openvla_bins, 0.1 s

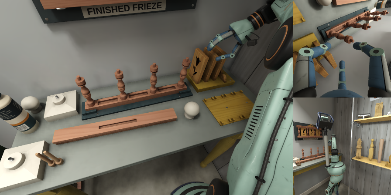R 294 -207 610, -68 48 56, -64 -76 -13, 64, tips 0 -40 147, 35 20 147, -34 20 147. Base. Head -17 49. Camera 560, 0 -66 -75

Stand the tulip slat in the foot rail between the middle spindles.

129 126 130 134 129 116 116 128 128 128 128 128 128 128 128 128 128 128 128 128 128
